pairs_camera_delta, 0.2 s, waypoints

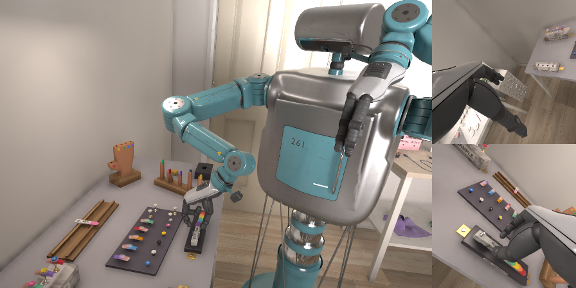R -57 227 761, -8 94 34, -99 -11 9, 11, tips 15 28 124, 15 65 125, 7 43 73. L 245 -10 481, -7 94 35, 63 -23 74, 96, tips 15 12 123, 21 -106 124, 4 -106 125. Base. Camera 532, 7 -94 -35

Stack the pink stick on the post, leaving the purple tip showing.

R: position x=-15 y=-20 z=-7 rotation rx=+0.4 ry=-4.7 rz=-1.7 grip=+1 thumb thumb_x=+0 thumb_y=+0 thumb_z=+0 index index_x=+0 index_y=+1 index_z=+1 middle middle_x=+0 middle_y=+0 middle_z=+2 | L: position x=+0 y=+0 z=+0 rotation rx=+0.0 ry=+0.1 rz=+0.1 | base forward=+0 left=+0 turn_left=+0.0
